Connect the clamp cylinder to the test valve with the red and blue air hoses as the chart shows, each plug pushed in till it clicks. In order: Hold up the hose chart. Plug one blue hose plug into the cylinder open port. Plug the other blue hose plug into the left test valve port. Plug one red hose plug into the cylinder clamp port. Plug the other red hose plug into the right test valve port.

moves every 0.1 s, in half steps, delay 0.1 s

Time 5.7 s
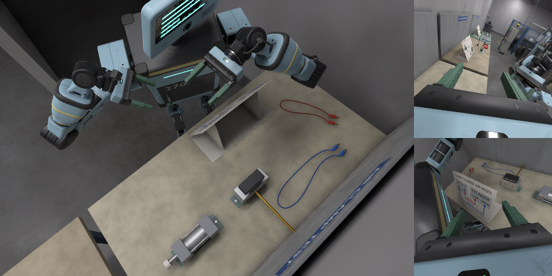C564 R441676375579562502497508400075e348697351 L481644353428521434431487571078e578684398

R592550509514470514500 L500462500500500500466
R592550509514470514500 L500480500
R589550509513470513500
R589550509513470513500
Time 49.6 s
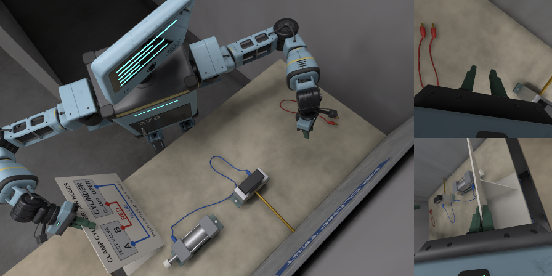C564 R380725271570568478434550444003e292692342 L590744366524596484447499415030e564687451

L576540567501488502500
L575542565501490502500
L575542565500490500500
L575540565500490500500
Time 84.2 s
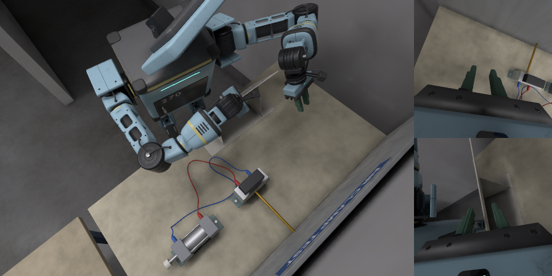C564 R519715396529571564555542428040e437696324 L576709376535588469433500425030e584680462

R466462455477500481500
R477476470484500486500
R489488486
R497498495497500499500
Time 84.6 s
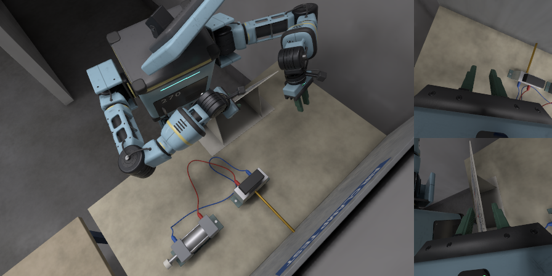C564 R511707386540576552559522423040e427688318 L576709376535588469433500425030e584680462

hold
R501500502
hold
hold
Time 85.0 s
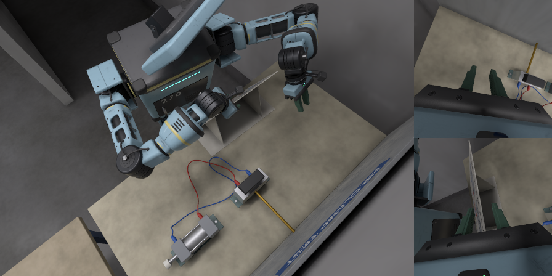C564 R511706385540576551559521422040e426688318 L576709376535588469434500425030e584680462

hold
hold
hold
hold
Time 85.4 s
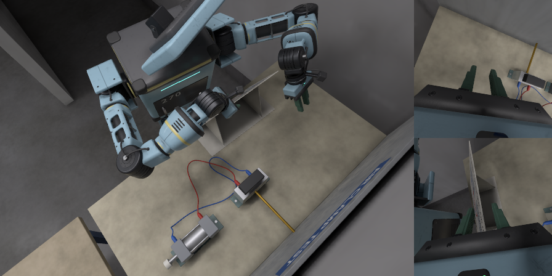C564 R511706385540576551559521422040e426687318 L576709376535588469434500425030e584680462

hold
hold
hold
hold
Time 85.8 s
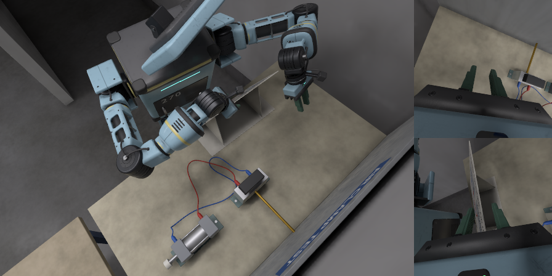C564 R511706385540576551559521422040e426687318 L576709376535588469434500425030e584680462

done
